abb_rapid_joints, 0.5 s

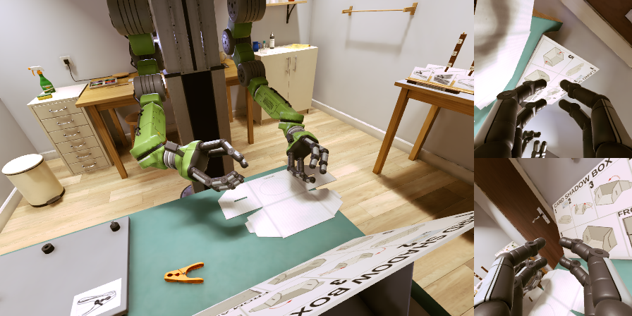R joints 8 -32 82 31 115 -62 40, 620 -75 183, 72 69 3, 58 -58 -57, 20, tips 18 -18 146, 18 18 146, -18 18 146, -18 -18 146. L joints 3 -41 78 39 116 -29 111, 622 126 107, 93 -35 -9, 28 53 80, 20, tips 18 18 147, 18 -18 147, -18 -18 147, -18 18 147. Torso joints 643. Base. Camera 975 -194 467, -78 27 -56, 37 93 -7
T_ROB_R: MoveAbsJ [8.1,-31.8,82.3,31.2,115.1,-61.6,39.8], vmax, fine, tool0;
T_ROB_R: g_MoveTo 19.8;
T_ROB_R: Set_thumb [18.4,-18.2,146.5];
T_ROB_R: Set_index [18.4,17.7,146.4];
T_ROB_R: Set_middle [-18.4,17.7,146.5];
T_ROB_R: Set_ring [-18.4,-17.7,146.5];
T_ROB_L: MoveAbsJ [3.1,-41.0,78.3,38.6,115.8,-29.0,111.5], vmax, fine, tool0;
T_ROB_L: g_MoveTo 19.9;
T_ROB_L: Set_thumb [18.4,18.0,146.7];
T_ROB_L: Set_index [18.4,-17.9,146.5];
T_ROB_L: Set_middle [-18.4,-17.9,146.5];
T_ROB_L: Set_ring [-18.4,17.8,146.5];
Set_torso [642.9];
Set_base [0.0,0.0,0.0];

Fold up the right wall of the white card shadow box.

T_ROB_R: MoveAbsJ [10.5,-11.9,84.1,11.1,97.1,-94.1,83.4], vmax, fine, tool0;
T_ROB_R: g_MoveTo 20.0;
T_ROB_R: Set_index [18.4,17.9,146.5];
T_ROB_R: Set_middle [-18.4,17.9,146.5];
T_ROB_R: Set_ring [-18.4,-17.9,146.5];
T_ROB_L: MoveAbsJ [3.2,-41.0,78.3,38.7,115.8,-29.0,111.5], vmax, fine, tool0;
T_ROB_L: g_MoveTo 20.0;
T_ROB_L: Set_index [18.4,-18.1,146.6];
T_ROB_L: Set_middle [-18.4,-18.2,146.6];
T_ROB_L: Set_ring [-18.4,18.1,146.6];
Set_base [0.0,-0.1,0.0];
